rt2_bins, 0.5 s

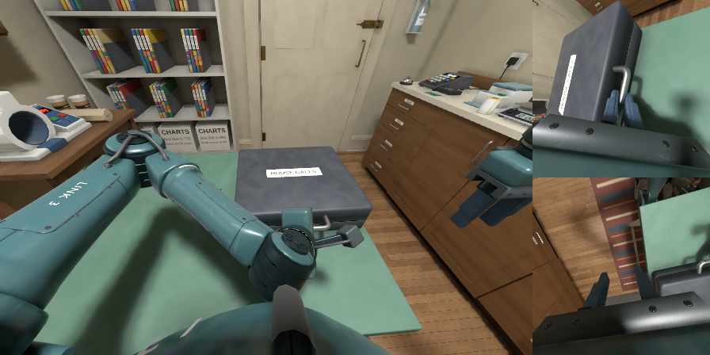R 334 -326 169, -1 1 -100, -16 99 1, 44. L 358 -61 66, 71 -30 -64, -69 -13 -71, 12. Base. Head 6 40. Camera 113 9 416, 76 7 -64, 10 -100 0

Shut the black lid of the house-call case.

0 128 128 128 128 128 128 152 128 128 128 128 128 128 239 128 128 128 128 128
